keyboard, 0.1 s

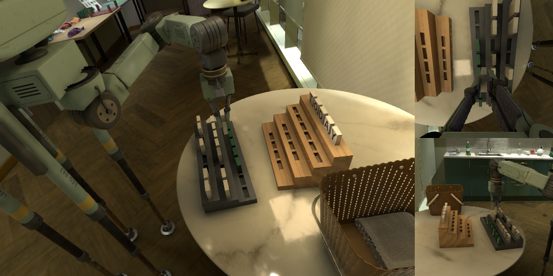R -33 414 551, -1 100 -1, -100 -1 -8, 11. Base. Camera 1346, -13 65 75, 98 19 0

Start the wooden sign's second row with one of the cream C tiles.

> d22 r2 w10 e1 x11
